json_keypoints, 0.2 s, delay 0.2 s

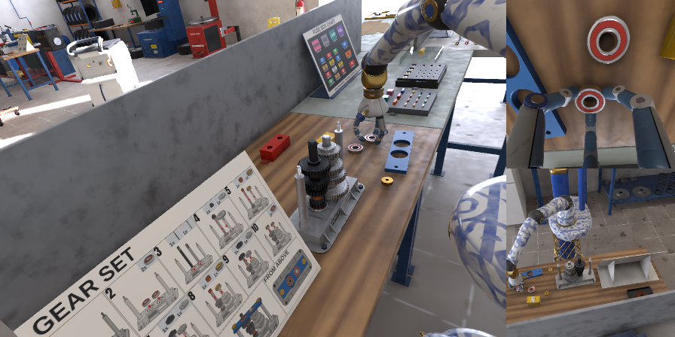R 504 -403 15, 0 -1 -100, 81 -59 0, 41, tips 0 -29 146, 24 15 146, -25 14 146. Base. Camera 230 541 555, 56 -63 -54, -81 -57 -17
{"arm": {"points": [504.8, -402.0, 135.2, 479.8, -385.2, 15.1, 529.1, -421.0, 15.3], "thumb": [0.0, -29.0, 146.3], "index": [23.7, 14.7, 146.4], "middle": [-24.6, 14.4, 146.1]}, "base": [0.0, 0.0, 0.000]}

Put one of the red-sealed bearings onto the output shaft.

{"arm": {"points": [504.4, -398.3, 160.3, 485.4, -385.8, 40.3, 522.8, -413.0, 40.4], "thumb": [0.0, -15.5, 141.8], "index": [7.2, 3.7, 138.6], "middle": [-9.5, 4.8, 139.6]}}
